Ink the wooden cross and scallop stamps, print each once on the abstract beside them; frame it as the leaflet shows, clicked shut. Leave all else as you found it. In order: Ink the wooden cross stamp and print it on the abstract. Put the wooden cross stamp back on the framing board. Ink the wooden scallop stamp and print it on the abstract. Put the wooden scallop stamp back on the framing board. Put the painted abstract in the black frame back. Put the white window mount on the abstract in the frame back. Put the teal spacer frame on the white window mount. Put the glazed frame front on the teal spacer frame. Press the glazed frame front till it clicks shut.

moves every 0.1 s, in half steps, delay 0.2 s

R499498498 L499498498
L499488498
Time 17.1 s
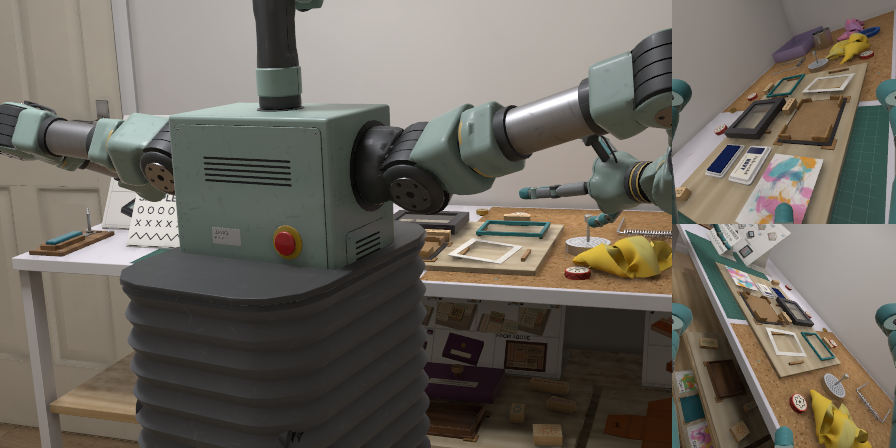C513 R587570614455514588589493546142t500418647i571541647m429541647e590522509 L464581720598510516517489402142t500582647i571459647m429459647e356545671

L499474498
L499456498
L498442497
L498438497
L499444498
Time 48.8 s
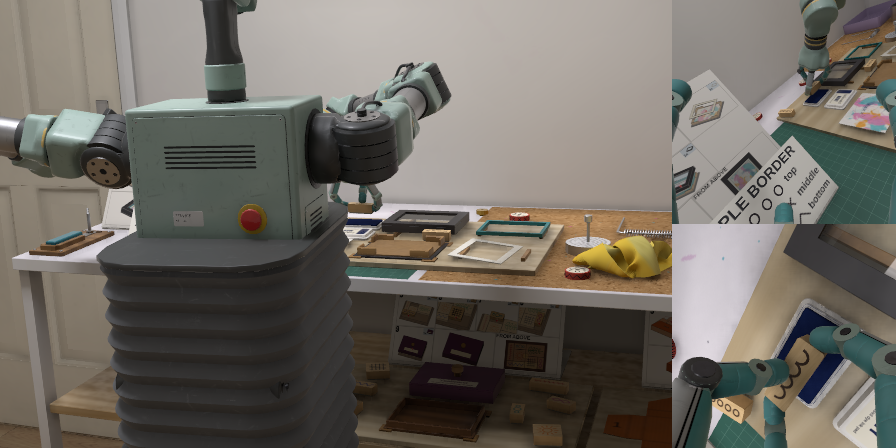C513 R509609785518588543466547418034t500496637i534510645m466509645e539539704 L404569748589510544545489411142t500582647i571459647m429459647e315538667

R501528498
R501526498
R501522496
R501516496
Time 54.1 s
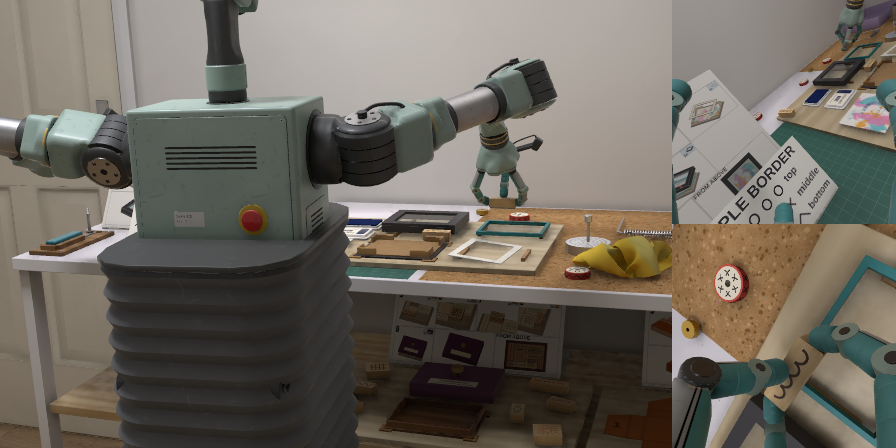C513 R590605766518589541464545418034t500495637i534509645m466509645e581537671 L404569748589510544545489411142t500582647i571459647m429459647e315538667

R539548507
R513552501
R501544498
R499528496
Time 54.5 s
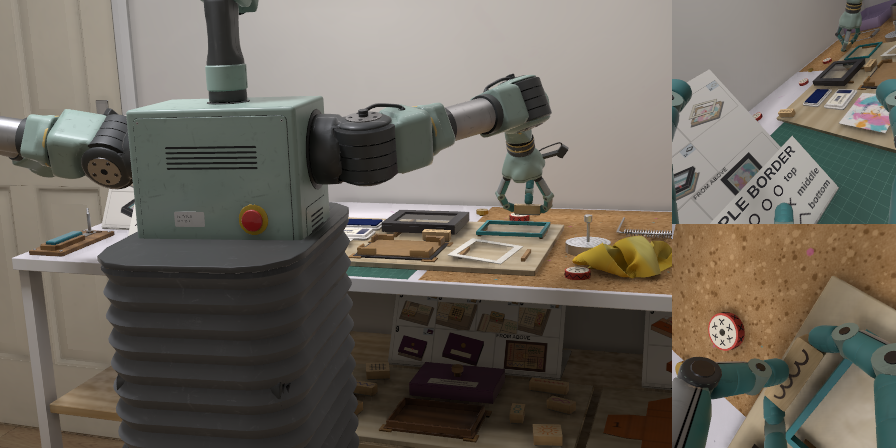C513 R602612768518589541464545418034t500495637i534509645m466509645e580545675 L404569748589510544545489411142t500582647i571459647m429459647e315538667

R499514496500498500500i476493491m524493491
R501502498t500501500i491498498m509498498
Rt500499500i501500500m499500500
R502498500502500500500t500498500i502501500m498501500
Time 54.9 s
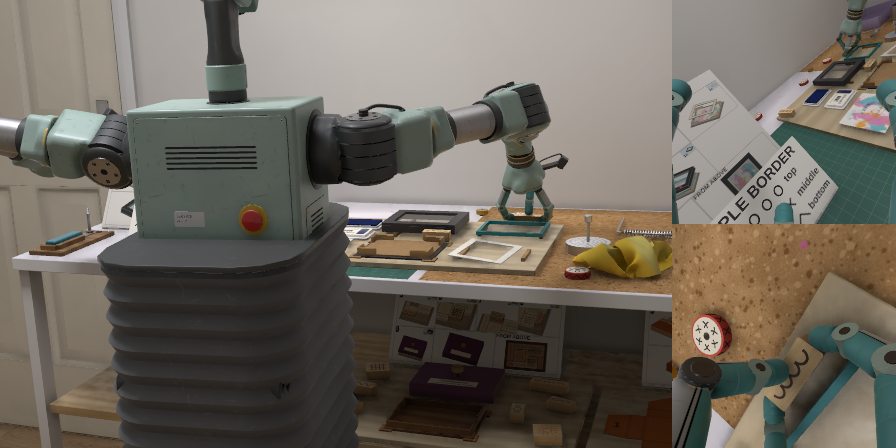C513 R602617768518589542464545418034t500495637i534509645m466509645e580548676 L404569748589510544545489411142t500582647i571459647m429459647e315538666

Rt500496501i502502500m498502500
R500496500t500495501i503502500m497502500
R500496500503500497500t500471507i508510501m491510500
R500494500505500497500t500462508i513515501m487515501
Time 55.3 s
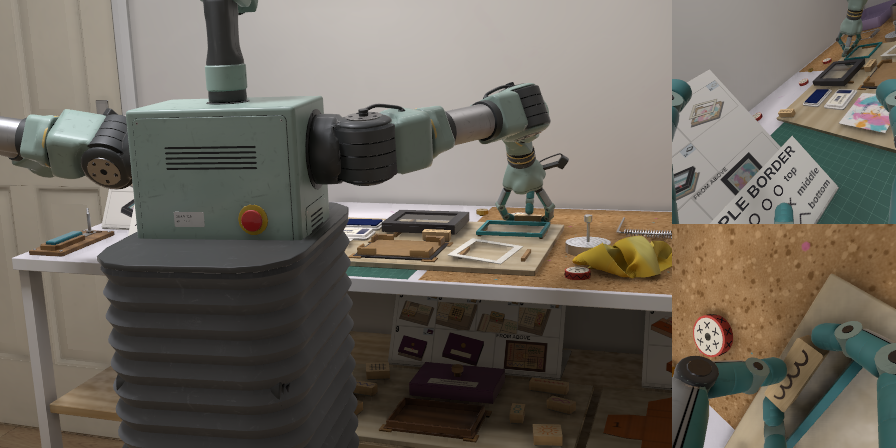C513 R602617769518589542465546419040t500493637i537511645m463511645e580548676 L404569748589510544545489411142t500582647i571459647m429459647e315538667

R502492500505500497500t500467507i509513501m492513501
R502490501508500498500t500482503i503507501m498507501
R500492502508500498500t500493501i499503500m501504500
R503492503508500498500m502503500
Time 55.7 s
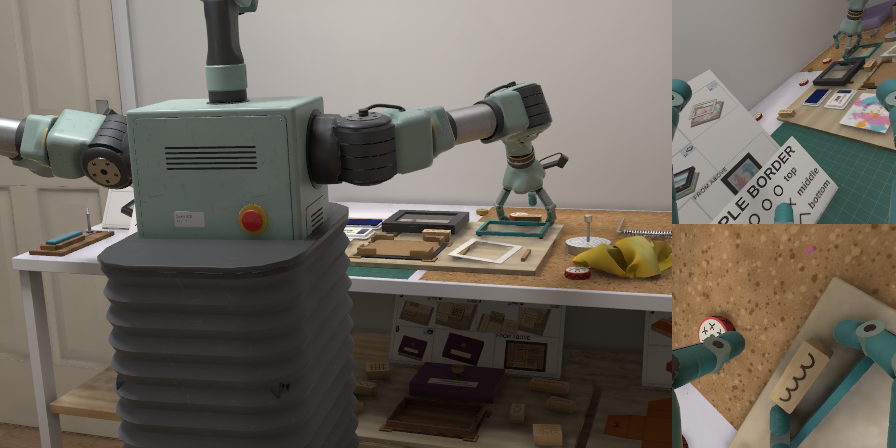C513 R602616769520588544465548420083t500456646i547524646m454523646e580548675 L404569748589510544545489411142t500582647i571459647m429459647e315538667

R503492503507500496500t500498500i498501500m502500500
Ri498500500m502499500
Ri497499500
hold
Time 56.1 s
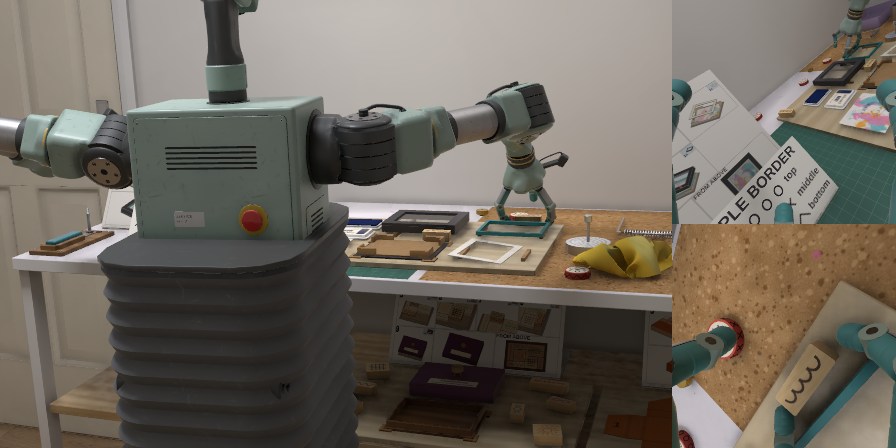C513 R603615770521585548466552422086t500451646i546526646m456526647e581548674 L404569748589510544545489411142t500582647i571459647m429459647e315538667

hold
hold
R499472496
R495448495500502502500t500495500i503502500m497502500
R467432490499512504500t500487500i511506500m489506500e496448499
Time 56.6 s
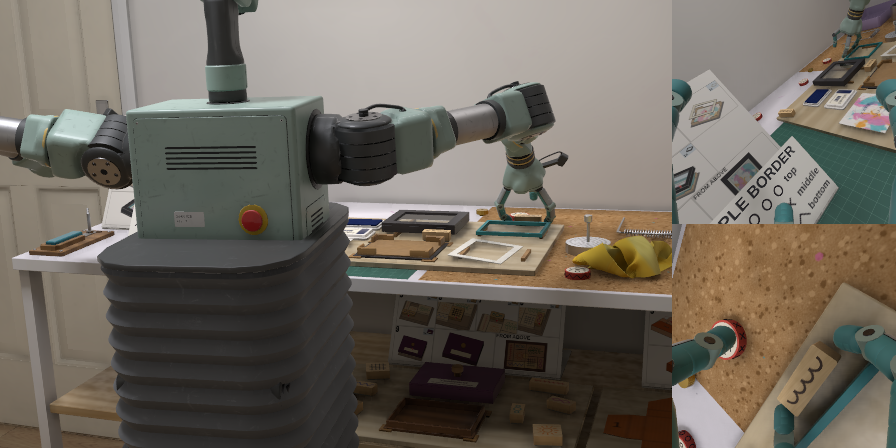C513 R603615770521585548466553422083t500451646i543525646m457525647e581548673 L404569748589510544545489411142t500582647i571459647m429459647e315538667

R434438482496524509500t500479500i518510500m482510500
R399456474493536514500t500477500i521512500m479512500
R381478468492542516500
R374492466492546516500t500492500
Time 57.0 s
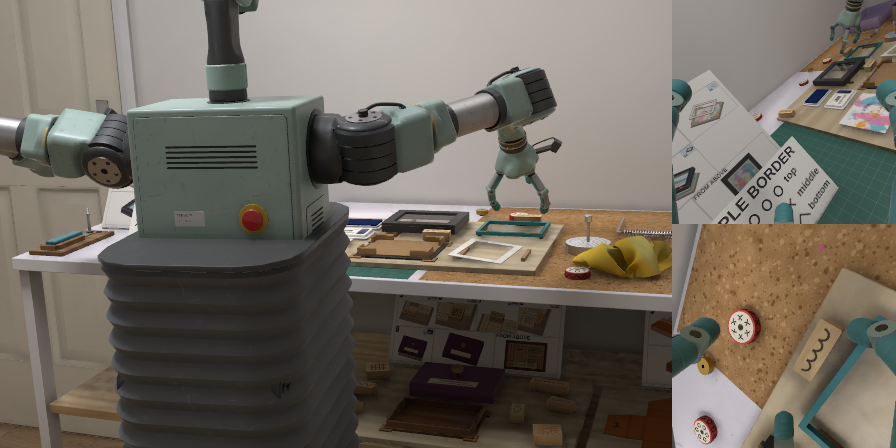C513 R597606769522586546459551424114t500434647i556532647m444532647e581541672 L404568748589510544545489411142t500582647i571459647m429459647e315537667

R371498464492546518500
R371500464492548518500t500499500
R371500464492548518500
R370500467492548518500
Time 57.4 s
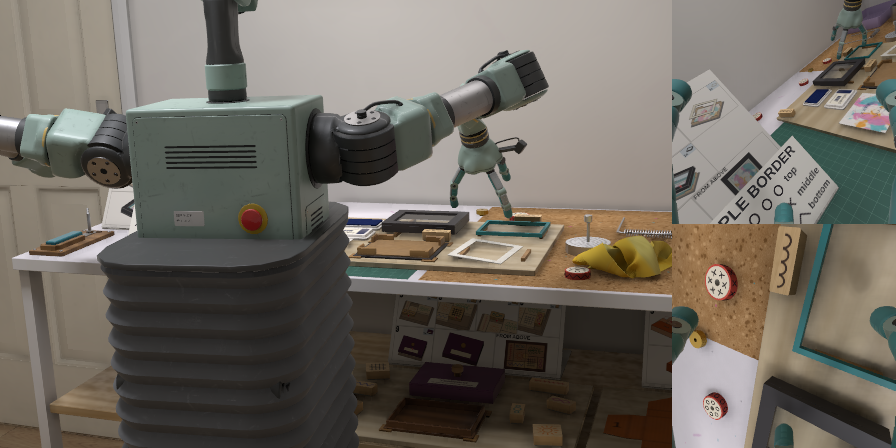C513 R577604764524590537437543436139t500422647i567539647m433539647e578534674 L404569748589510544545489411142t500582647i571459647m429459647e315538667

R370500467492546518500
R372498466492546518500
R371498464492546518500e447484544
R371498464492548518500e445488545
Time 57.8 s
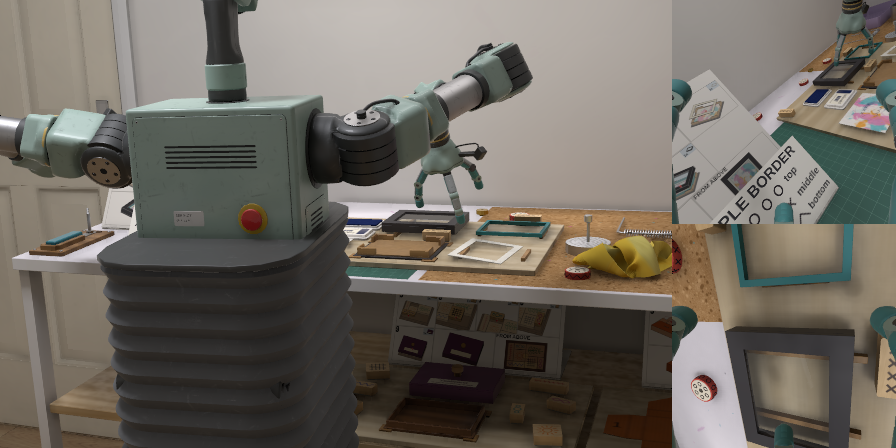C513 R556605758524593527418534453140t500422647i567539647m433539647e572530680 L404569748589510544545489411142t500582647i571459647m429459647e315538667

R371500464492548518500
R371500464490548519500
R374500466492546518500
R374500466492546518500
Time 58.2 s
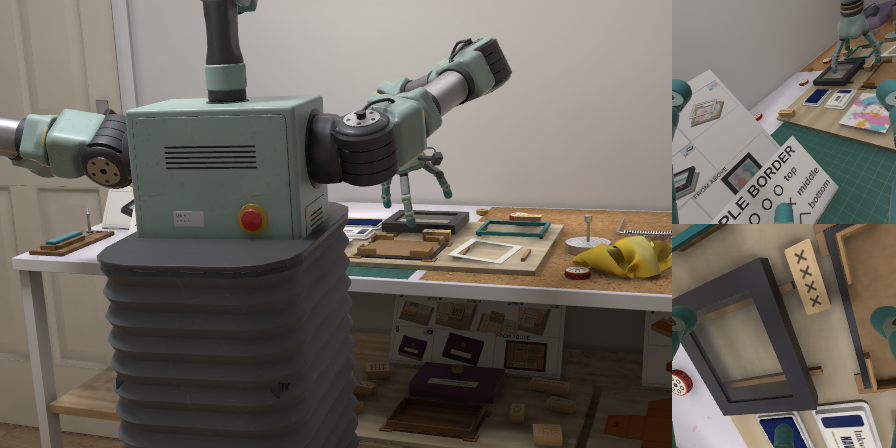C513 R535605753520597517406524476140t500422647i567539647m433539647e564528687 L404569748589510544545489411142t500582647i571459647m429459647e315538667

R374500466492546518500
R373500464493546520500
R373500464493548520500
R373500464492546518500
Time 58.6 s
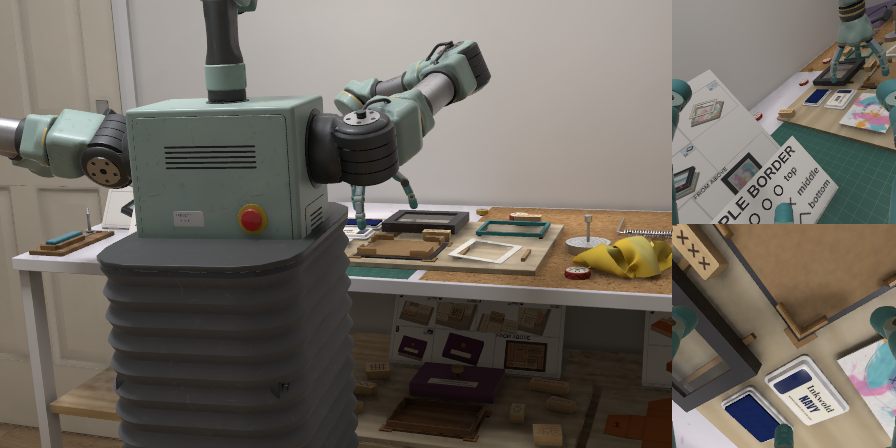C513 R514606747513599508401513500140t500422647i567539647m433539647e556529693 L404569748589510544545489411142t500582647i571459647m429459647e315538667

R378502465492546518500
R394500471494538516500
R418500475495532514500
R449498484
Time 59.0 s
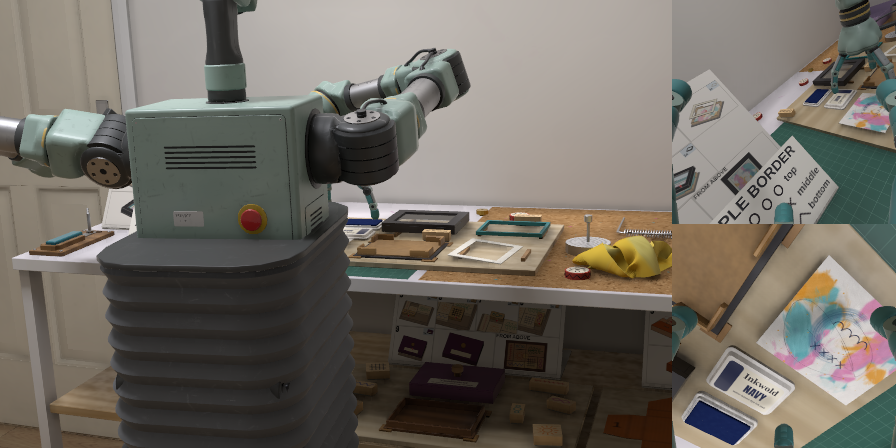C513 R493606742505600502403504526140t500422647i567539647m433539647e548533699 L404569748589510544545489411142t500582647i571459647m429459647e315538667

hold
hold
hold
hold
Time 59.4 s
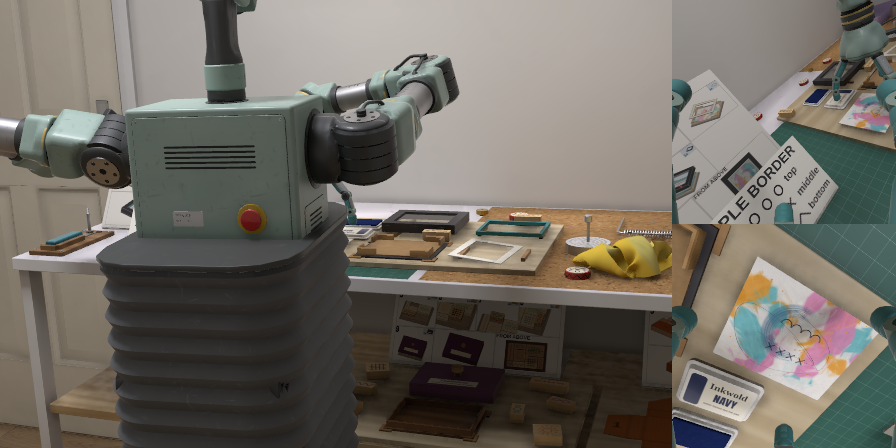C513 R484606739500600500407500536140t500422647i567539647m433539647e543535701 L404569748589510544545489411142t500582647i571459647m429459647e315538667

R501518498
R501538498500502500500
R501554496
R501556496
R501548498
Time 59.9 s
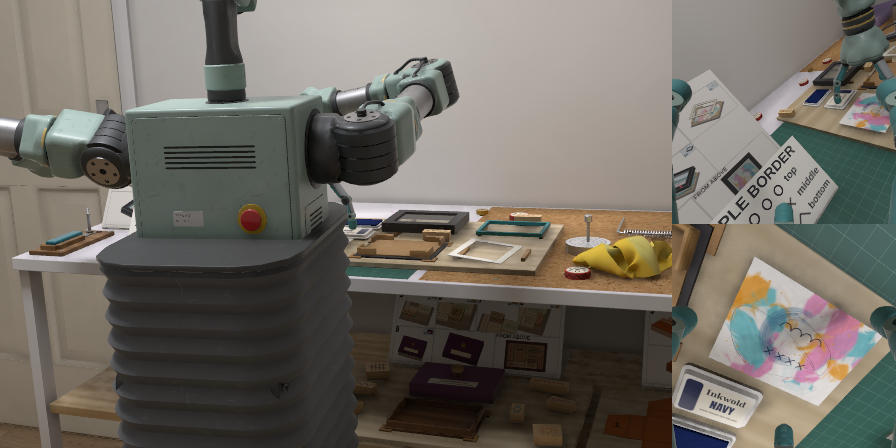C513 R484610739500600500407500536140t500422647i567539647m433539647e543537702 L404569748589510544545489411142t500582647i571459647m429459647e315538667

R501540498
R500526498
hold
hold
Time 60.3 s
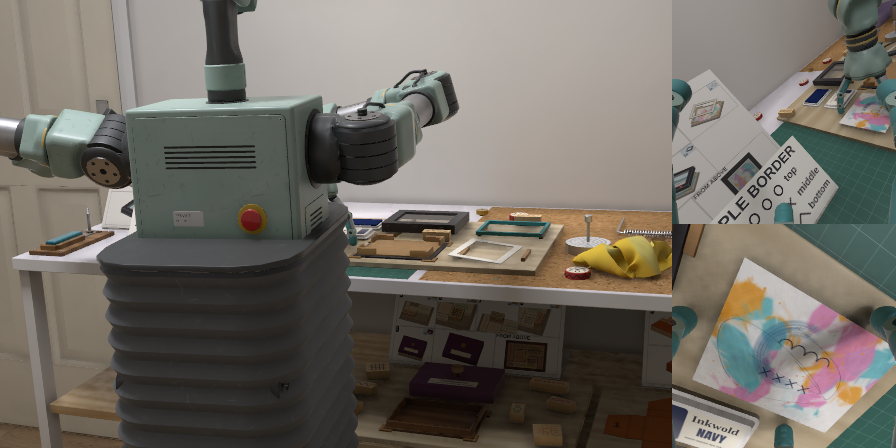C513 R484618739500600500407500537140t500422647i567539647m433539647e543543703 L404569748589510544545489411142t500582647i571459647m429459647e315538667

Rt500505500i496498500m503498500
Rt500513500i490494500m510494500
Ri490494500
Rt500501501i499499501m501499501
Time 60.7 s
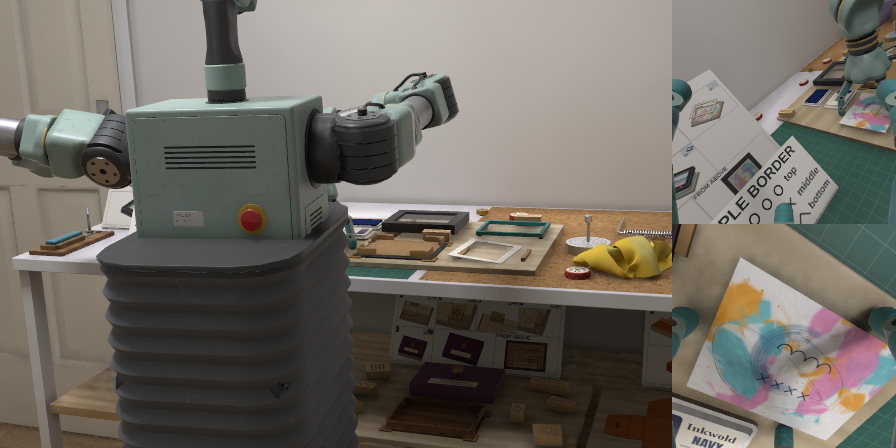C513 R484619739500600500407500537135t500425647i565538647m434538647e543544703 L404569748589510544545489411142t500582647i571459647m429459647e315538667

Rt500498501i496498502m504499502
hold
Rt500503500i494497501m506497501
hold
hold
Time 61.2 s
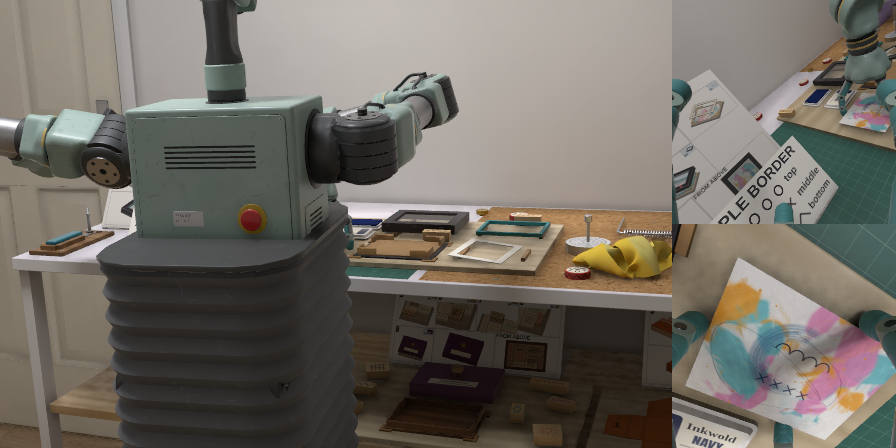C513 R484619739500600500407500537125t500430648i561534648m438535648e543544703 L404569748589510544545489411142t500582647i571459647m429459647e315538667

hold
R503476497m506498501
R509454496
R538444486
R572452474
R606468461
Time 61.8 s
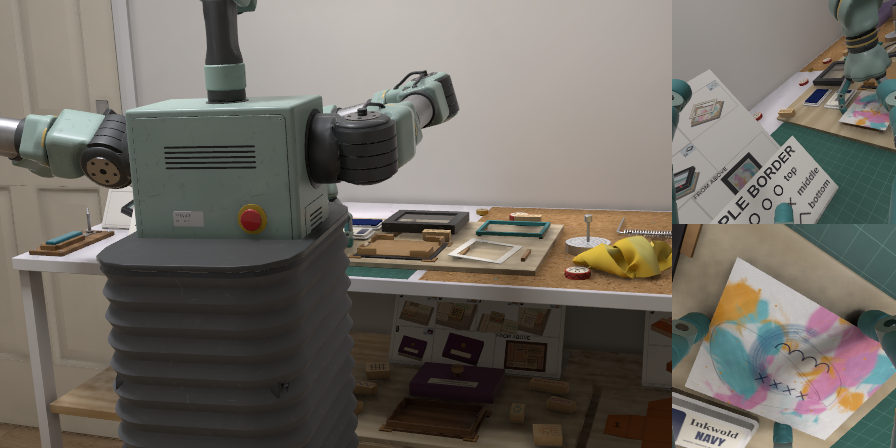C513 R485617739500600500407500537123t500431647i561534647m439534647e543542703 L404569748589510544545489411142t500582647i571459647m429459647e315538667

R623484457i494499501m505499501
R631492455
R631498455e597492426
R629498453e592490421
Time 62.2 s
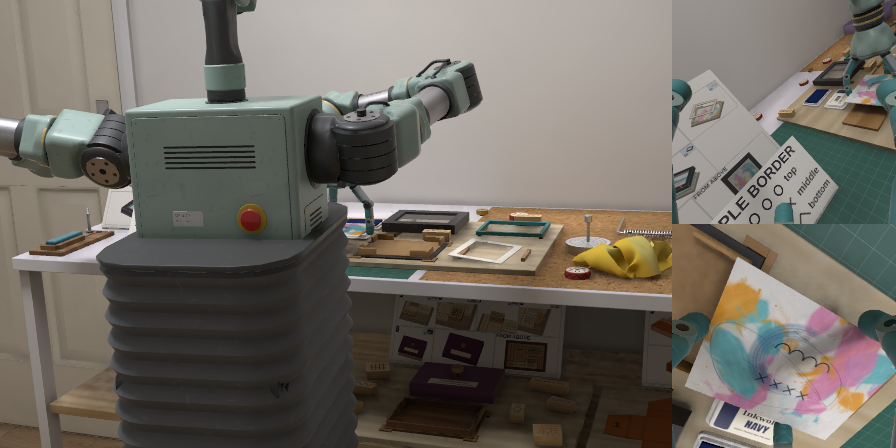C513 R498611735500600500407500537123t500431647i561534647m439534647e556538695 L404569748589510544545489411142t500582647i571459647m429459647e315538667

R623498455m506499501
R604498462
R581498469
R549498482
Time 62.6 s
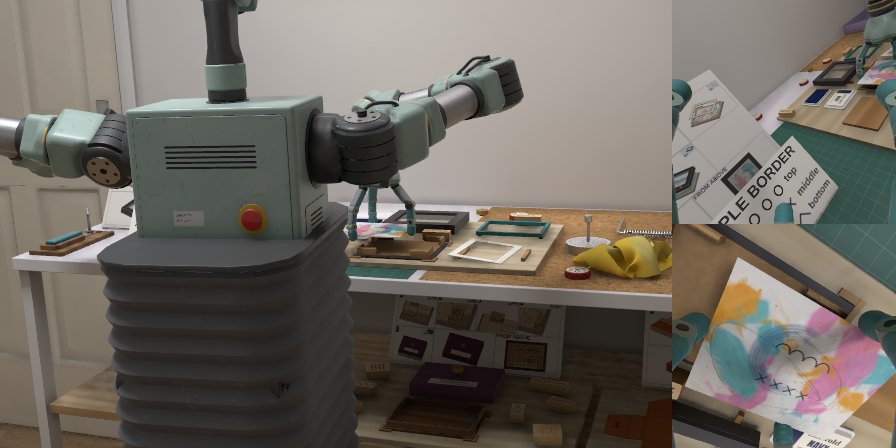C513 R519611728500600500407500537123t500432647i561534647m438534647e572536683 L404569748589510544545489411142t500582647i571459647m429459647e315538667

hold
hold
hold
hold
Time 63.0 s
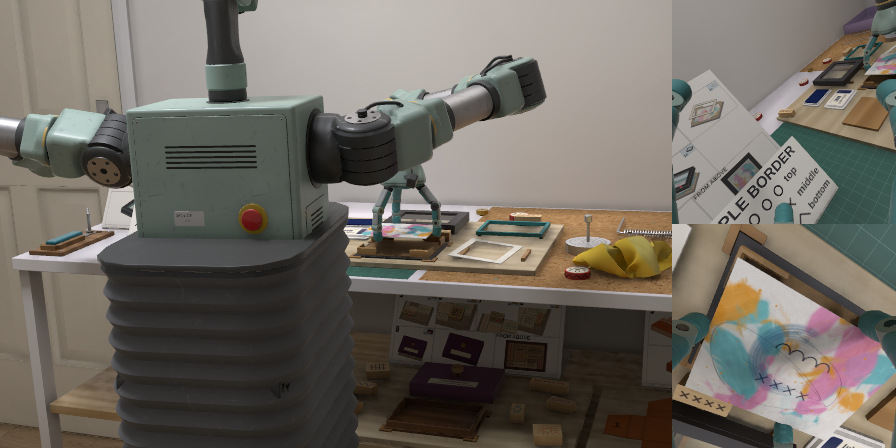C513 R529611724500600500407500537123t500432647i561534647m439535647e578536675 L404569748589510544545489411142t500582647i571459647m429459647e315538667

hold
R504508499
R504518499
R502526500500502500500
R502528500
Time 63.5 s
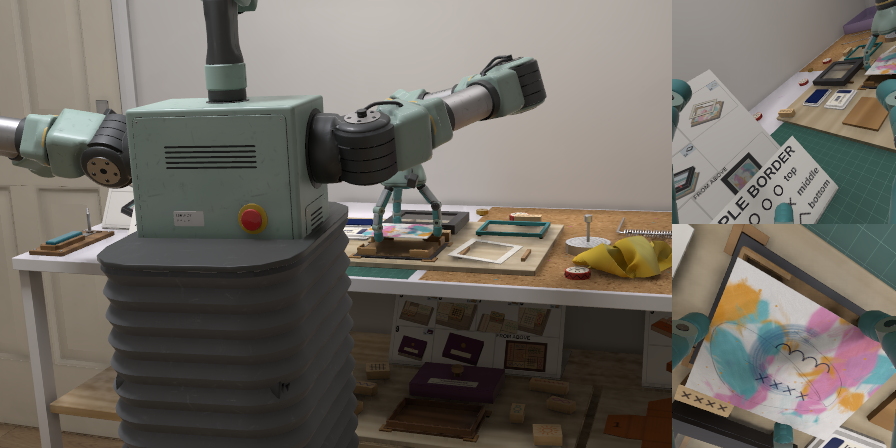C513 R529611724500600500407500537123t500432647i561534647m439535647e578536675 L404569748589510544545489411142t500582647i571459647m429459647e315538667

R502524500
R501522498
hold
hold
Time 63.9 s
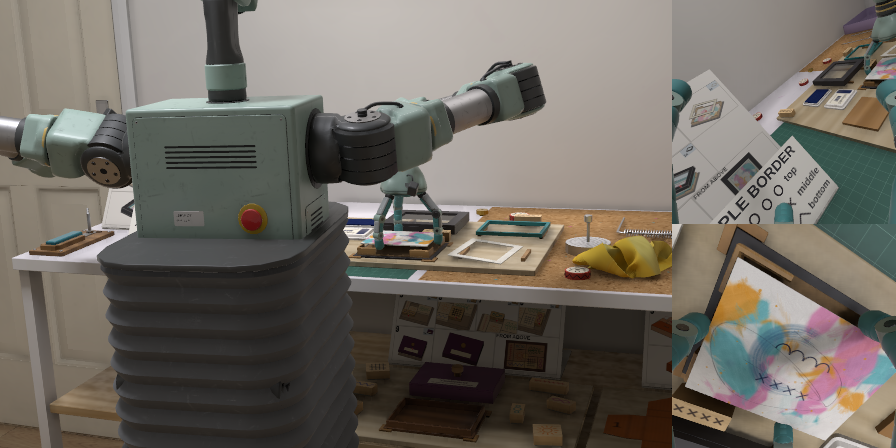C513 R530615725500600500407500538123t500432647i561534647m439535647e578539676 L404569748589510544545489411142t500582647i571459647m429459647e315538667

hold
R501500498
hold
hold
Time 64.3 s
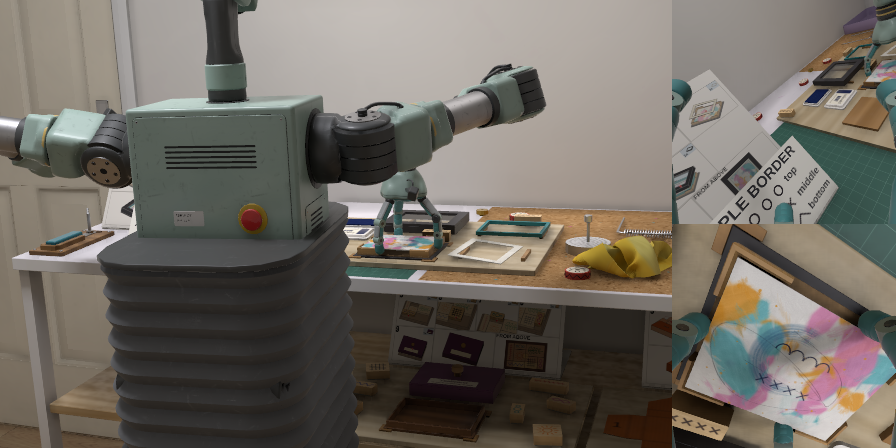C513 R530617724500600500407500538123t500432647i561534647m439535647e578540676 L404569748589510544545489411142t500582647i571459647m429459647e315538667

Rt500498500i497499501m504500501
Rt500490498i507505498m493506498
Rt500476492i518512493m479513492
Rt500468485i528517487m473516487
Rt500472484i525515485m475514484
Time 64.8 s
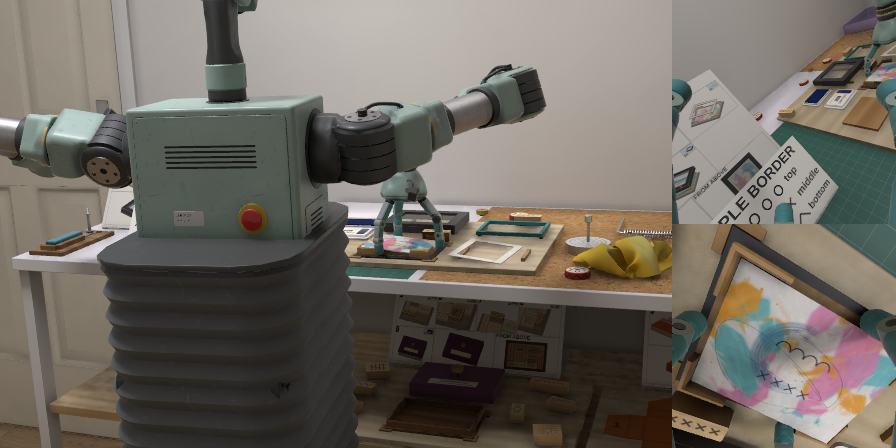C513 R530617725500600500407500538132t500426646i564536647m436538647e578541676 L404569748589510544545489411142t500582647i571459647m429459647e315538667

Rt500483488i519511486m483509487
hold
Rt500496496
Rt500498498
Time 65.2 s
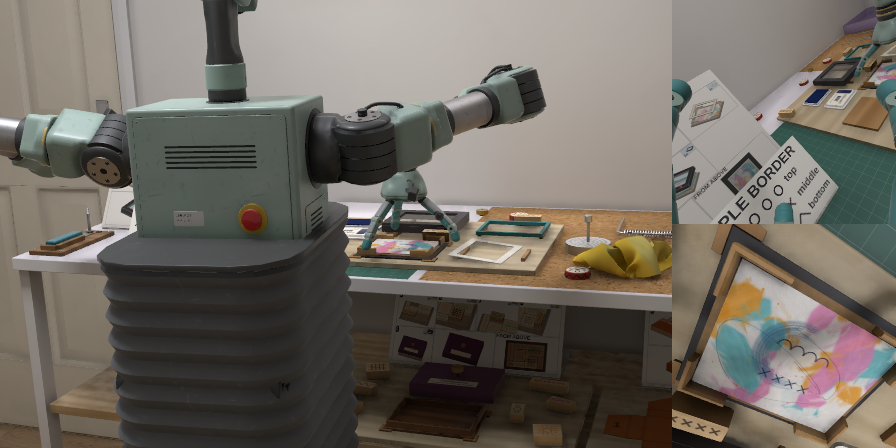C513 R530617725500600500407500538142t500394630i592553631m407554631e578541676 L404569748589510544545489411142t500582647i571459647m429459647e315538667

R501486498
R501466498
R513446493t500508507i492495506m509495506
R533432485497502497500t500512510i488493509m512493509
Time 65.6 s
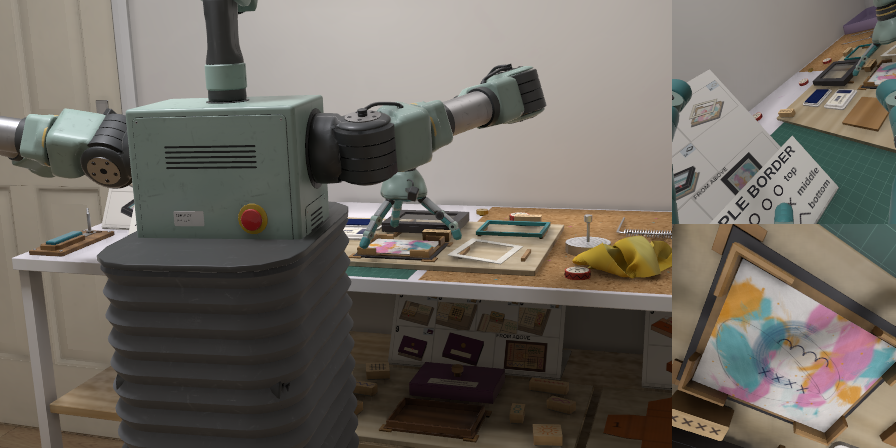C513 R530617725500600500407500538142t500391627i595555629m405555629e578540676 L404569748589510544545489411142t500582647i571459647m429459647e315538667

R562438474496504493500t500511509m511494508
R590456465495506489500i496498502m504498503
R609476458492508485500t500504503i497498502m503498502
R620490453492508485500t500502501i495497503m505497503
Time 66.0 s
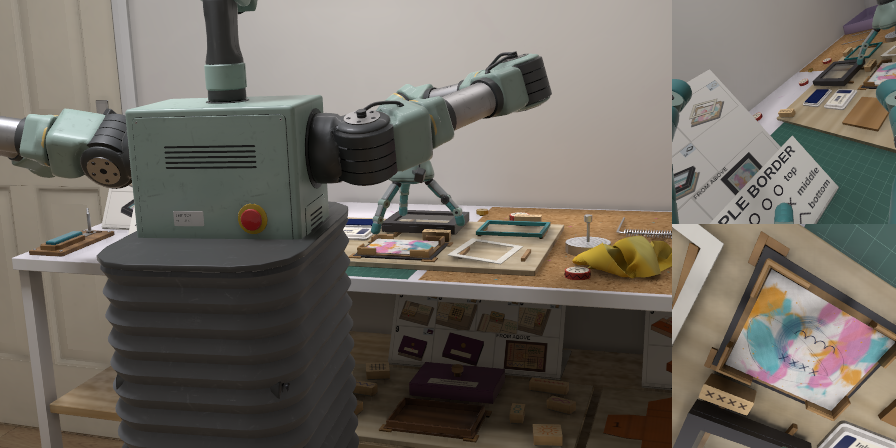C513 R535607722502600499408503539142t500402636i585549637m416549637e580535673 L404569748589510544545489411142t500582647i571459647m429459647e315538667

R622494453492508484500t500502501i498499502m502499501e531484441
R622494453492508484500t500503501i497498502m504498502e528482439
R620494453492508484500t500499499i502501499m498501499
R616494454492508484500t500502501i497498502m503499502
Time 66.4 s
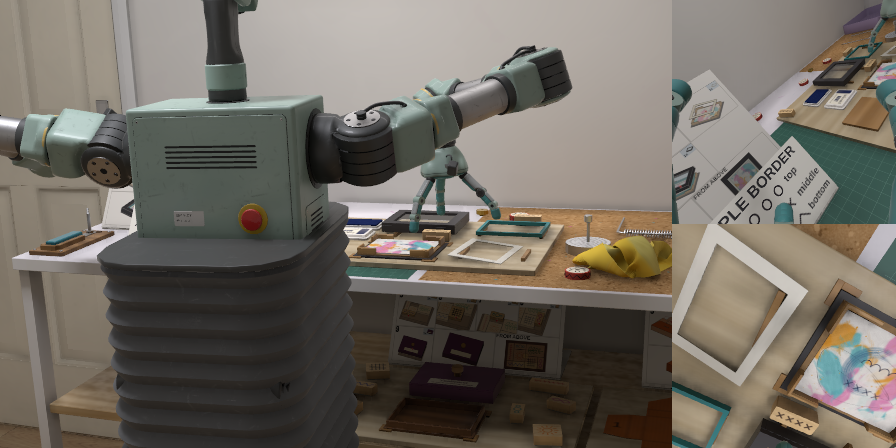C513 R554605715510599494410512542142t500405638i581547639m419547639e586532662 L404569748589510544545489411142t500582647i571459647m429459647e315538667

R603496458492508485500t500502501i496498502m503498502
R584496467495506487500t500503502
R558498477t500498500i503502499m497501499
R532498486m496502498
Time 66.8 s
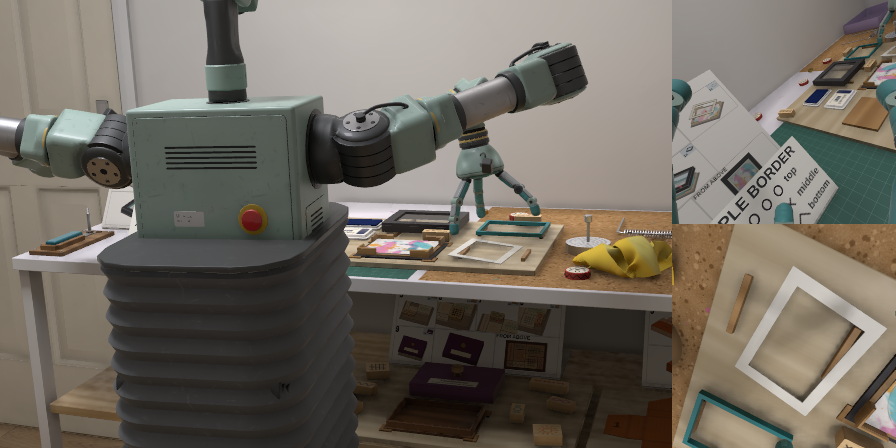C513 R573605708518598490413521546142t500407639i579545640m421545641e590530653 L404569748589510544545489411142t500582647i571459647m429459647e315538667

hold
hold
hold
R501518498500502498500
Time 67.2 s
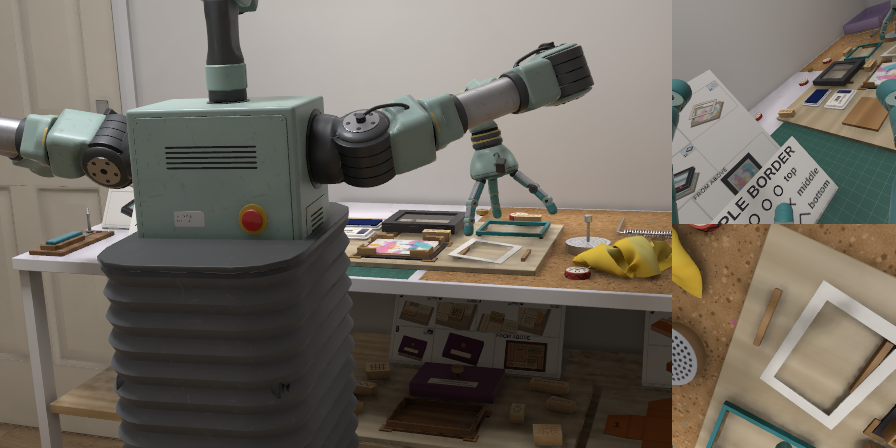C513 R578605706520597488414524546142t500405639i583548639m418547639e591530649 L404569748589510544545489411142t500582647i571459647m429459647e315538667

R502540500
R501554498
R500556498
R500548498
R500540498
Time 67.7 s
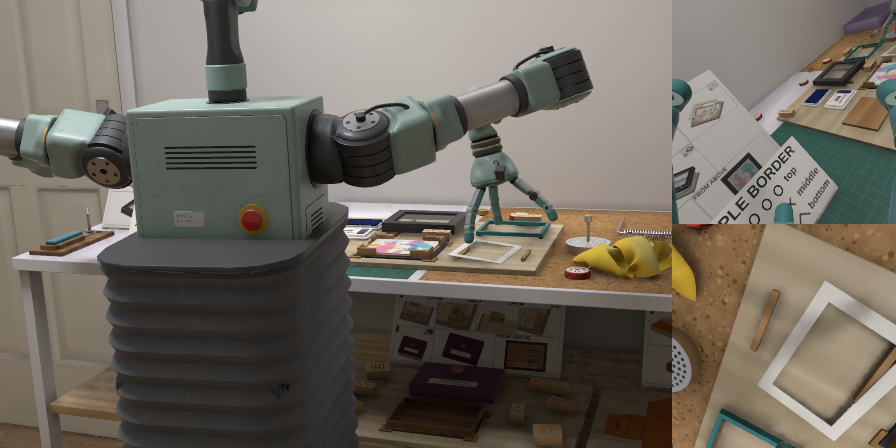C513 R579610706521597488415524547142t500405639i583548639m418547639e592533650 L404569748589510544545489411142t500582647i571459647m429459647e315538667

R500526498
hold
hold
Rt500507504i493496504m504498503
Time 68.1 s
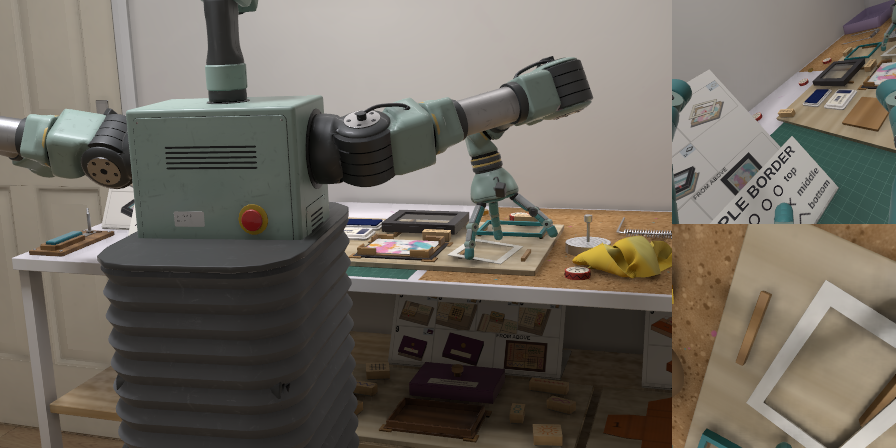C513 R579617706521597488415525547142t500405639i583548639m418547639e592537652 L404569748589510544545489411142t500582647i571459647m429459647e315538667

R501498498t500508505i492496505m510495507
hold
Rt500504502i496498503m504498503
Rt500503501i501500500m501500500
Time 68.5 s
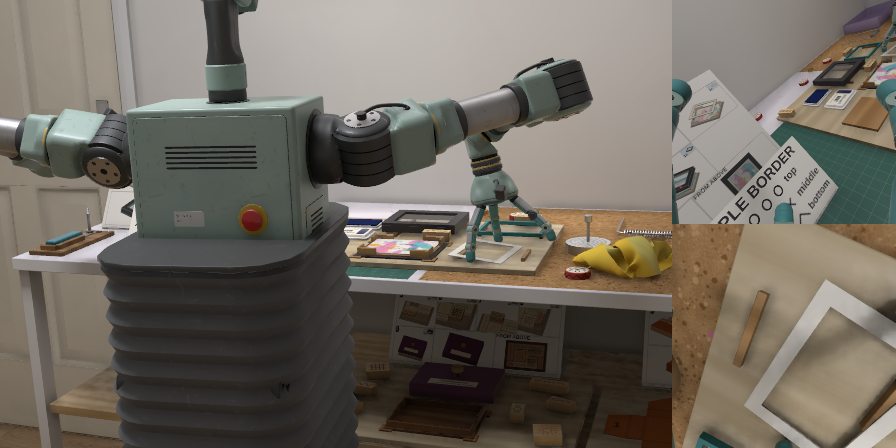C513 R578618706521597488415524547142t500410642i578545642m421545641e592537652 L404569748589510544545489411142t500582647i571459647m429459647e315538667

Rt500502501i500500499m500500499
Rt500502501
Rt500502502
Rt500501500i494497504m505497503
Rt500501500i492496505m507496504
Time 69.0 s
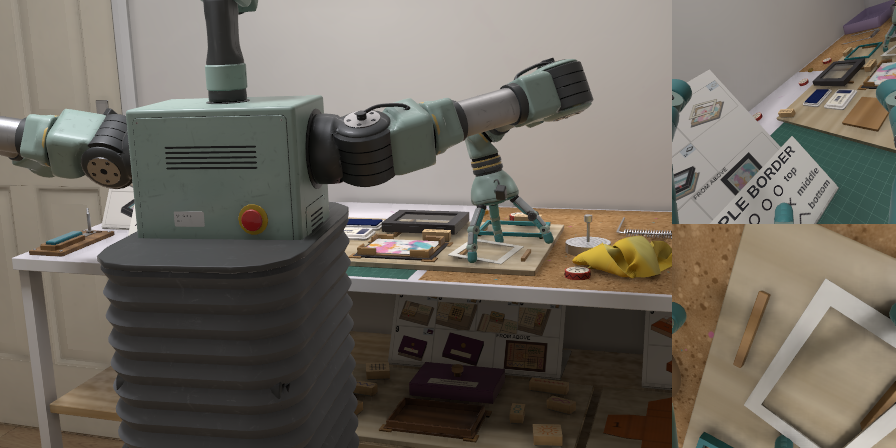C513 R579618706521597488415524547142t500415645i578544642m423544642e592537652 L404569748589510544545489411142t500582647i571459647m429459647e315538667

hold
Rt500501500
hold
hold
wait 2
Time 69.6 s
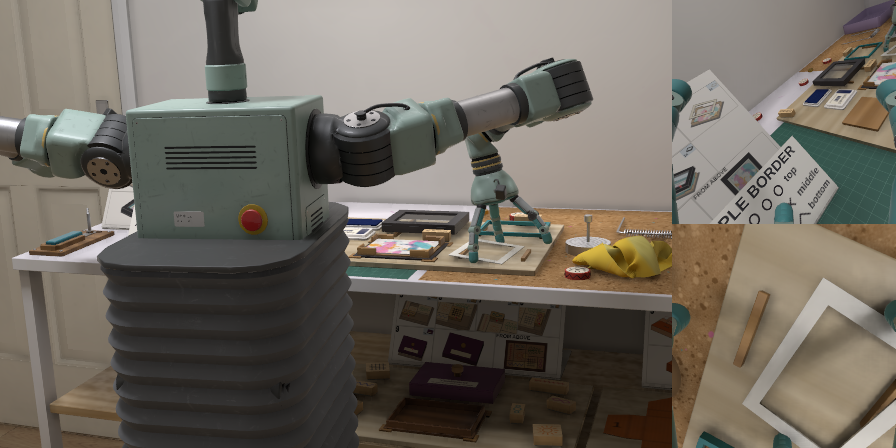C513 R579617706521597488415524547142t500417645i576542644m424542644e592537652 L404569748589510544545489411142t500582647i571459647m429459647e315538667

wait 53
R500486498
R500474498
R500462498
R500462498t500502501i493497503m507498503
R501472498t500499501i501501500m500501500
hold
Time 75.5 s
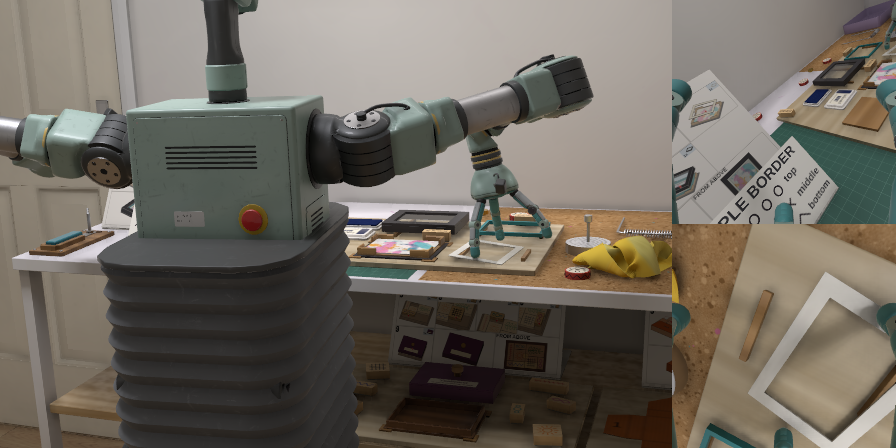C513 R579614706521597488415524547142t500418645i571541646m429541646e592536651 L404569748589510544545489411142t500582647i571459647m429459647e315538667

Rt500499500
hold
hold
R484498504t500493496i506503496m493504496
R469500510t500488492i510506492m489506492
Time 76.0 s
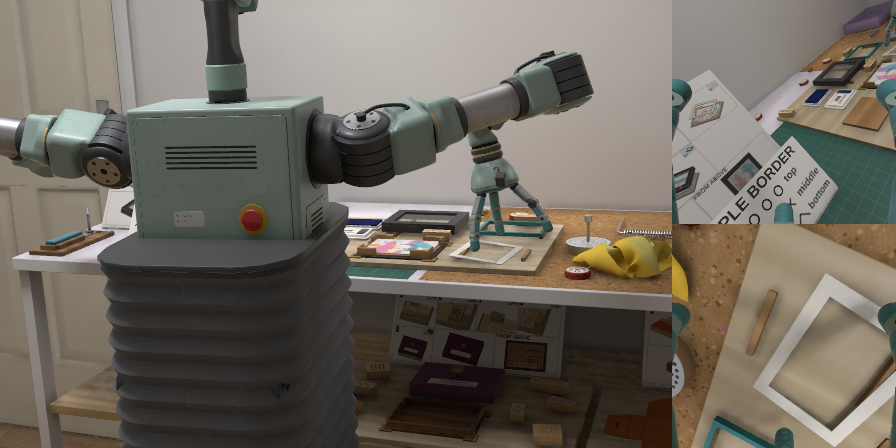C513 R579611706521597488415524547142t500417646i572542646m429541646e592534651 L404569748589510544545489411142t500582647i571459647m429459647e315538667

R458502515t500489493m490505493
R458502515
R469500510e488496526
R483500504e492494516
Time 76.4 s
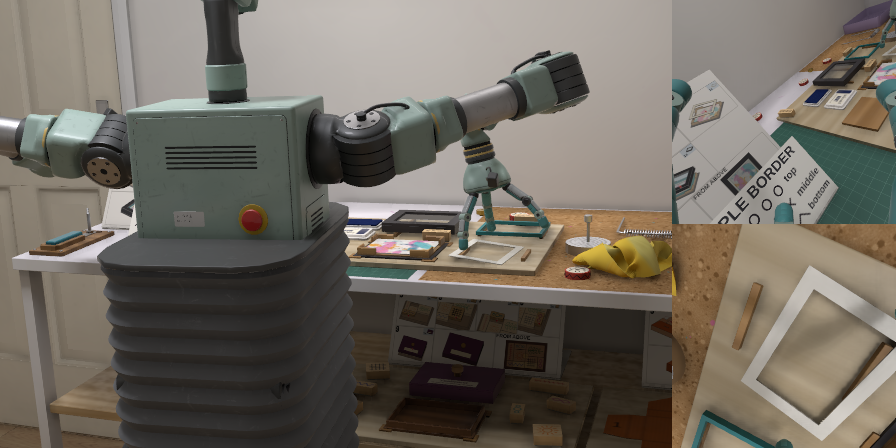C513 R574612708521597488415524547142t500406639i580546640m419546639e591534653 L404569748589510544545489411142t500582647i571459647m429459647e315538667

R494510500
R500520498
R501530496
R501530498
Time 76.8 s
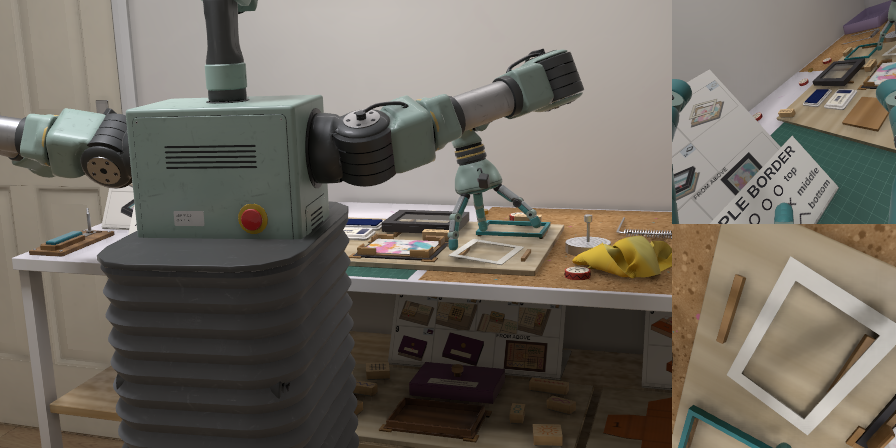C513 R571613709521597488415524547142t500405638i582547638m418547638e589533656 L404569748589510544545489411142t500582647i571459647m429459647e315538667

R500520498
R500510498
hold
Rt500505503i498499502m503499502
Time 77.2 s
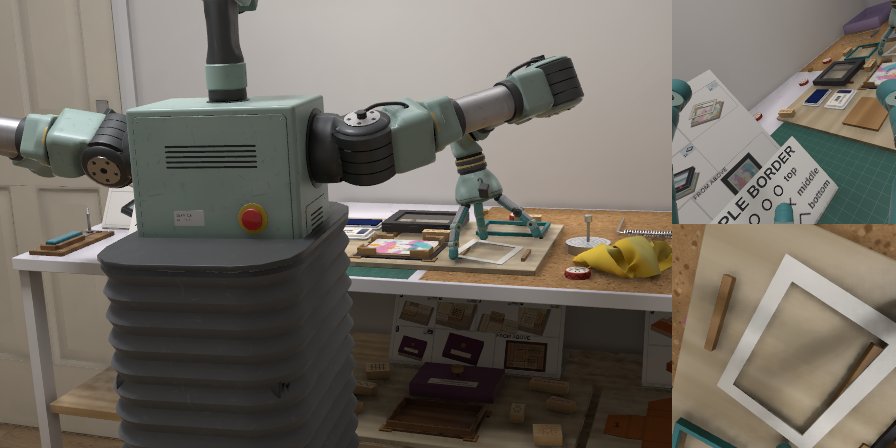C513 R571617709521597488415524547142t500405638i582547638m418547638e589536657 L404569748589510544545489411142t500582647i571459647m429459647e315538667

R501498498t500512508i491495507m510495507
hold
Rt500501500i498499501m501499501
Rt500501500i495497502m504498502
